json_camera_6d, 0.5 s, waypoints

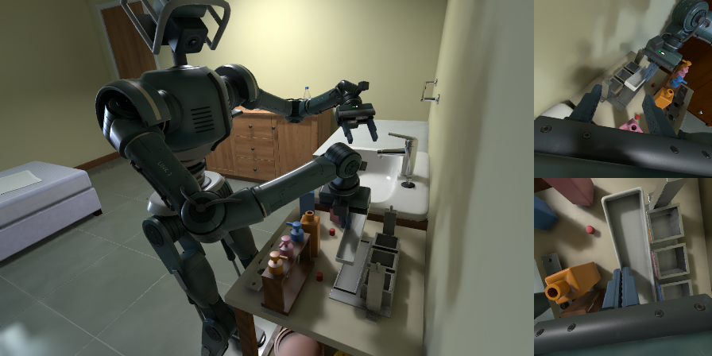R 204 117 720, 22 74 63, 88 13 -46, 2. L 284 -120 831, 7 83 -55, -100 9 1, 62. Base. Camera 546, -8 -91 -42
{"right": {"position": [0.204, 0.117, 0.720], "rotation": [0.426, -0.658, 0.621, 0.878, 0.134, -0.460], "gripper": 0.002}, "left": {"position": [0.284, -0.120, 0.831], "rotation": [-0.054, -0.543, -0.838, -0.996, 0.090, 0.006], "gripper": 0.062}, "base": [0.000, 0.000, 0.000]}

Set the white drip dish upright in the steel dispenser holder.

{"right": {"position": [0.212, 0.168, 0.738], "rotation": [0.461, -0.413, 0.785, 0.883, 0.131, -0.450], "gripper": 0.000}, "left": {"position": [0.284, -0.120, 0.831], "rotation": [-0.055, -0.544, -0.837, -0.996, 0.090, 0.006], "gripper": 0.062}, "base": [0.000, 0.000, 0.000]}
